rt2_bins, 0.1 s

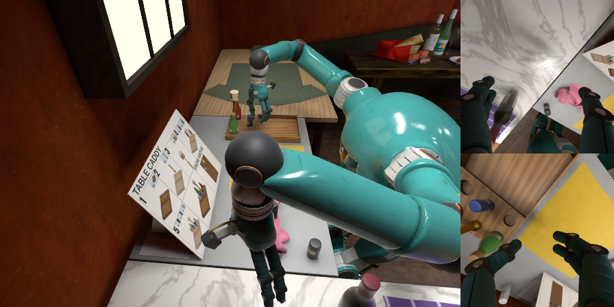R 447 -252 152, -1 2 -100, -62 79 3, 49, tips 0 -33 146, 12 32 147, -12 32 147. L 498 468 267, 0 -1 -100, 47 -88 1, 126, tips 0 75 145, 12 -74 147, -12 -74 147. Base. Camera 510 730 711, 5 -79 -61, -100 -3 -4

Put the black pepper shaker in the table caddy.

0 124 147 128 127 128 130 156 128 128 128 128 128 128 128 128 128 128 128 128 128 128 128 0 128 128 128 128 128 128 128 128 128 128 128 128
